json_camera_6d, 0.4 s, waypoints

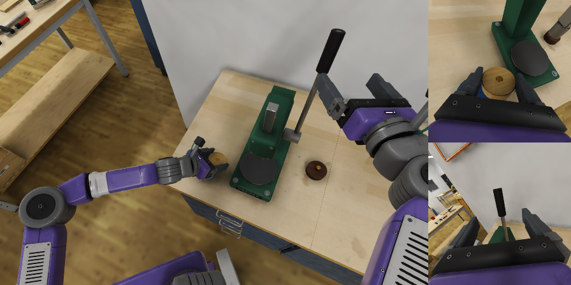R 253 -112 431, -8 -77 63, 99 -2 10, 94. L 12 60 826, 65 -9 76, 61 65 -44, 71. Camera 855, -8 -48 -88
{"right": {"position": [0.253, -0.112, 0.431], "rotation": [0.061, -0.635, -0.770, 0.995, -0.025, 0.099], "gripper": 0.094}, "left": {"position": [0.012, 0.060, 0.826], "rotation": [0.455, -0.751, -0.478, 0.614, 0.654, -0.442], "gripper": 0.071}}

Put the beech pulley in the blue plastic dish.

{"right": {"position": [0.253, -0.112, 0.431], "rotation": [0.061, -0.635, -0.770, 0.995, -0.024, 0.099], "gripper": 0.094}, "left": {"position": [-0.033, 0.050, 0.836], "rotation": [0.486, -0.806, -0.337, 0.708, 0.589, -0.389], "gripper": 0.065}}
